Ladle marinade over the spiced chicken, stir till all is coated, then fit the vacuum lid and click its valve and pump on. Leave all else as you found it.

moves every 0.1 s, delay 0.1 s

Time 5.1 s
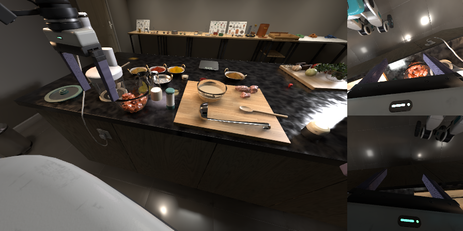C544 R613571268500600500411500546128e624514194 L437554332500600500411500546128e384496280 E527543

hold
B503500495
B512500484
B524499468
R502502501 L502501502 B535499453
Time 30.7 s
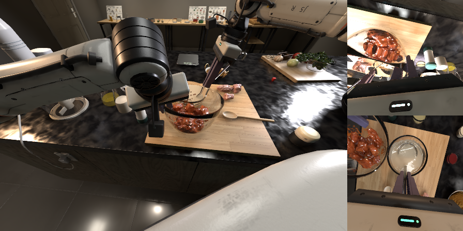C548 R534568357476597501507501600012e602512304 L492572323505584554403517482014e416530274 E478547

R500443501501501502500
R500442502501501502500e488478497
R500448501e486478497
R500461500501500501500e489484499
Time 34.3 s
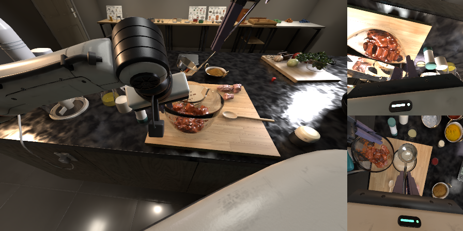C548 R534535358474596502508500600012e595500303 L492572323505584554403517482014e416530274 E478547

hold
hold
hold
hold
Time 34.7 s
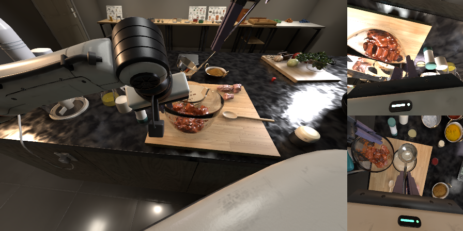C548 R534535358474596502508500600012e595500303 L492572323505584554403517482014e416530274 E478547

hold
hold
hold
hold
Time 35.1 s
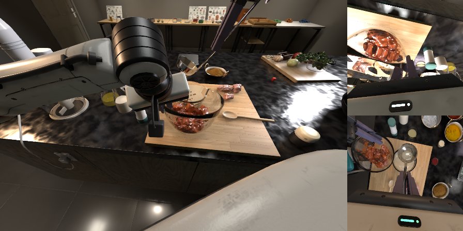C548 R534535358474596502508500600012e595500303 L492572323505584554403517482014e416530274 E478547

hold
hold
hold
hold
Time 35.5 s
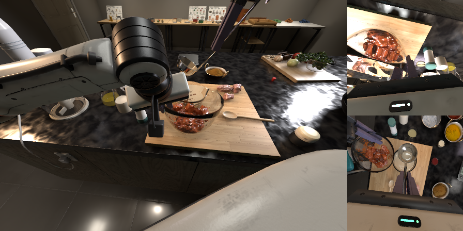C548 R534535358474596502508500600012e595500303 L492572323505584554403517482014e416530274 E478547

hold
hold
hold
hold
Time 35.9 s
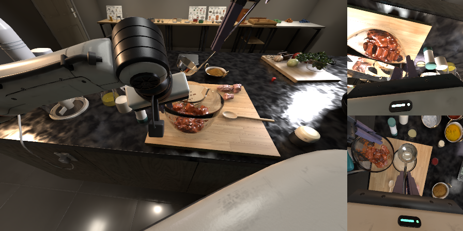C548 R534535358474596502508500600012e595500303 L492572323505584554403517482014e416530274 E478547

hold
hold
hold
hold
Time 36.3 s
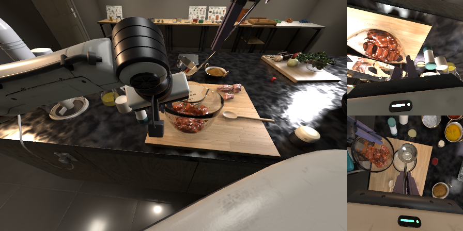C548 R534535358474596502508500600012e595500303 L492572323505584554403517482014e416530274 E478547

hold
hold
hold
hold
